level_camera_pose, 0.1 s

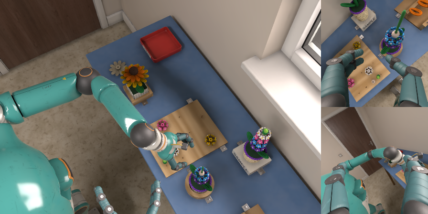R -121 797 196, -22 7 97, 88 43 17, 126, tips 0 -75 146, 12 74 147, -12 74 147. L 30 1064 383, 55 83 5, -24 21 -95, 51, tips 0 35 146, 12 -33 146, -12 -33 147. Base. Camera 2014, -5 88 47, 100 5 0
R470699299478507597588543517126t500500500i500500500m500500500 L508766346555583505476521405051t500500500i500500500m500500500 B500500500

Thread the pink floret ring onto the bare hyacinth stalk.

L503772356555583510489519402050
